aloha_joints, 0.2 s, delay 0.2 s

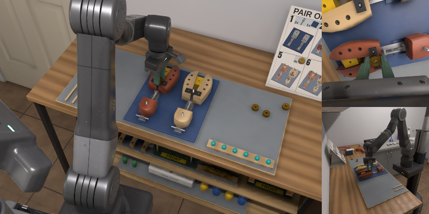R joints -4 35 88 0 56 109, 547 -33 79, 0 0 -100, -97 26 0, 23. Torso joints 453. Base. Camera -282 -285 993, 60 18 -78, 28 -96 0
[-0.067, 0.618, 1.535, -0.003, 0.985, 1.901, 0.21, 0.453, 0.000, 0.000, 0.000]

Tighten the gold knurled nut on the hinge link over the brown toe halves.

[-0.068, 0.621, 1.533, -0.004, 0.986, 2.094, 0.35, 0.453, 0.000, 0.000, 0.000]
